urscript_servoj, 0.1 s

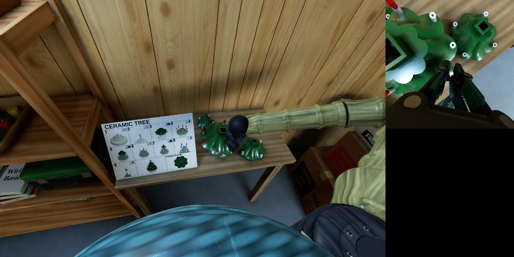R joints 88 73 62 130 54 73 -49, 539 -393 111, 19 -20 -96, -90 -43 -8, 11. Torso joints 743. Base. Head -19 49. Camera 124 -26 848, 62 -21 -76, -32 -95 0
servoj([1.5317, 1.2809, 1.0862, 2.2610, 0.9342, 1.2818, -0.8596])
rq_move(230)
set_torso([0.743])
set_base([0.000, 0.000, 0.0000])
set_head([-0.3278, 0.8606])

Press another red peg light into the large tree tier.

servoj([1.5477, 1.2624, 1.0885, 2.2396, 0.9997, 1.3110, -0.8924])
rq_move(255)
set_head([-0.3249, 0.8599])
